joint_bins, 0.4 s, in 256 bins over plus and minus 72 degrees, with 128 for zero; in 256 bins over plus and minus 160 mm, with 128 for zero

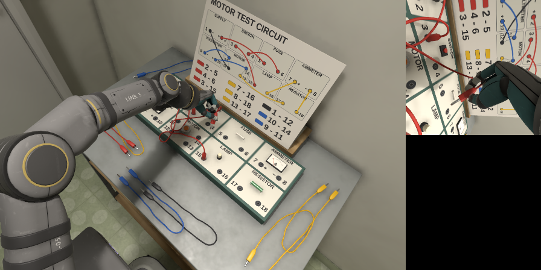R joints -60 50 -45 82 -14 30 21, 596 170 133, 12 -54 -83, 97 23 -1, 0, tips 4 35 102, 18 46 105, 6 38 53. Torso joints 541. Base. Camera 220 -93 744, 42 33 -84, 67 -74 4

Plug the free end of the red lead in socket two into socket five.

131 143 126 123 127 125 136 0 128 128 128 128 127 128 128 128 128 128 128 128 128
